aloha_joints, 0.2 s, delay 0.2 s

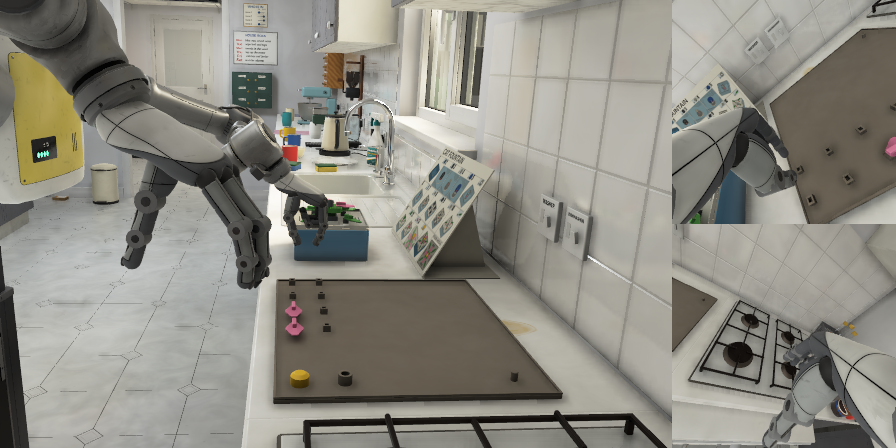R joints 66 108 -71 101 -88 48 -155, 547 -526 302, 0 0 -100, 98 -18 0, 104, tips 9 -10 133, 25 112 135, 6 113 135, -11 113 131. L joints 52 55 -71 131 27 -93 95, 570 182 121, 0 5 -100, -98 -18 -1, 11, tips 15 -31 134, 16 -70 136, 7 -47 80, -11 -43 71. Torso joints 851. Base. Camera 712 -1043 479, -6 97 -25, 100 7 3
[0.910, 0.956, -1.247, 2.282, 0.478, -1.617, 1.655, 0.11, 0.015, -0.031, 0.134, 0.016, -0.070, 0.136, 0.007, -0.047, 0.080, -0.011, -0.043, 0.071, 1.158, 1.891, -1.232, 1.765, -1.541, 0.840, -2.704, 1.00, 0.009, -0.010, 0.133, 0.025, 0.112, 0.135, 0.006, 0.113, 0.135, -0.011, 0.113, 0.131, 0.851, 0.000, 0.000, 0.000]

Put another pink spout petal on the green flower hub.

[0.955, 0.670, -1.331, 2.156, 0.416, -1.715, 1.755, 0.10, 0.016, -0.031, 0.134, 0.016, -0.070, 0.136, 0.007, -0.047, 0.080, -0.011, -0.044, 0.071, 1.160, 1.893, -1.230, 1.766, -1.540, 0.844, -2.704, 1.00, 0.009, -0.010, 0.133, 0.025, 0.112, 0.135, 0.007, 0.113, 0.135, -0.011, 0.113, 0.131, 0.850, 0.000, 0.000, 0.000]
